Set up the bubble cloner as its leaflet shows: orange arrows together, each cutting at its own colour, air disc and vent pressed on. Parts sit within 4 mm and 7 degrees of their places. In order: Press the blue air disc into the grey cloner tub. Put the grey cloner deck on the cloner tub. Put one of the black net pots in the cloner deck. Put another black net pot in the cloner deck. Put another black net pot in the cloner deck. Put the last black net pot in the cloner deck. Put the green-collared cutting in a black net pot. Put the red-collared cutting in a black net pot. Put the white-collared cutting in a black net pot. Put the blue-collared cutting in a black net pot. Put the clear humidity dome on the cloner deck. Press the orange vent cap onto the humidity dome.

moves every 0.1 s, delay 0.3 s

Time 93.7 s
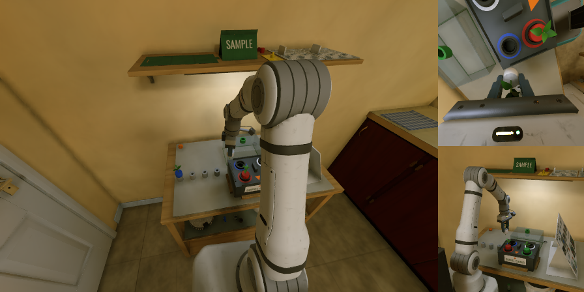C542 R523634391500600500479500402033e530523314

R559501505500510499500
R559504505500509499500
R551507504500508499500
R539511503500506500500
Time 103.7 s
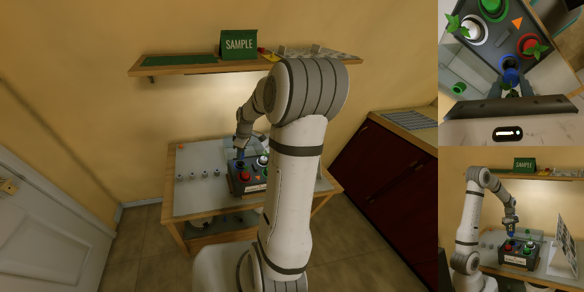C542 R531637388500600500450500414034e533522313

R500500500
R501506500
R501516500
R501526500
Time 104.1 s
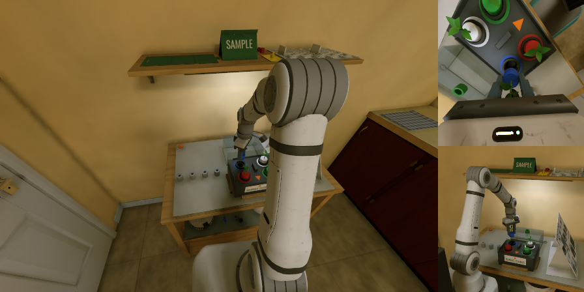C542 R531637388500600500450500414034e533522313

R500530500
R500528500
R500521500
R500512500
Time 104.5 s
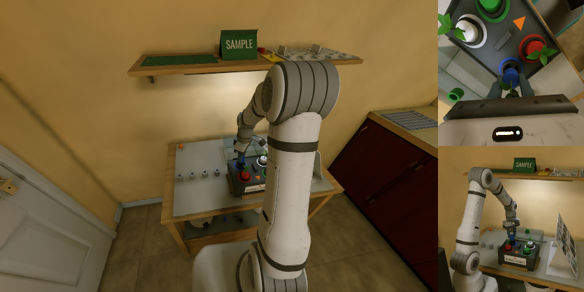C542 R531646388500600500450500414034e533525319

R500505500
hold
hold
R500500500500500500522
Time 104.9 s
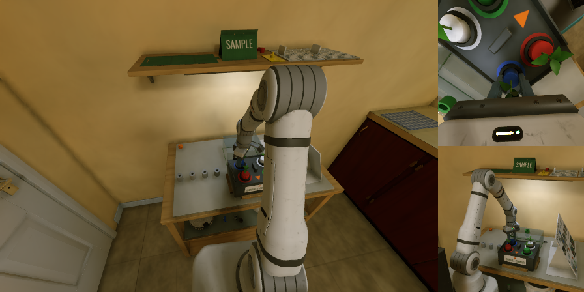C542 R531652388500600500450500414034e533527322

hold
hold
hold
hold
hold
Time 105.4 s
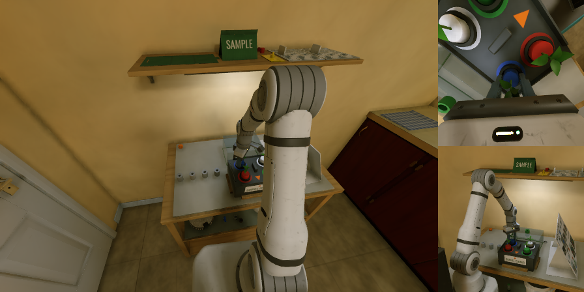C542 R531652388500600500450500414045e533527322

hold
hold
R500497500
R500489500
R500478499
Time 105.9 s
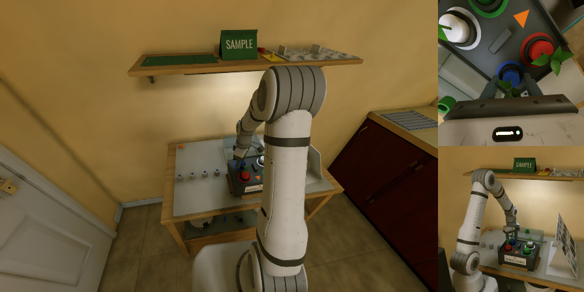C542 R531652388500600500450500414056e533527322

R500464499
R500454501500501501500
R501451508502506503500
R503455518503512505500
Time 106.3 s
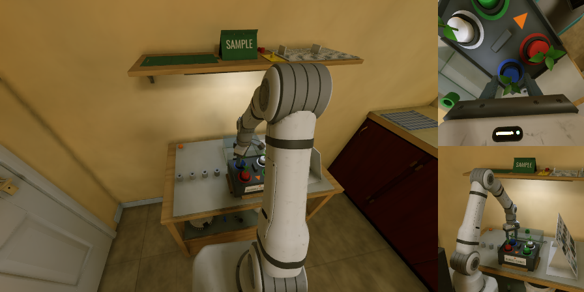C542 R531644388500600500450500414056e533524317

R505464530504516506500
R507473540504517506500
R508483547505517506500
R509489550506517505500
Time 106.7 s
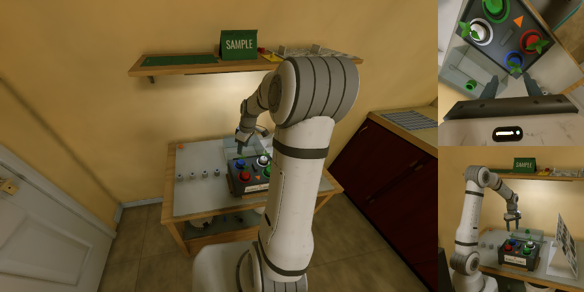C542 R533625397494600505436500423056e535521311

R509498550506517505500
R509506550506517505500
R509518547507517505500
R508527542507518504500
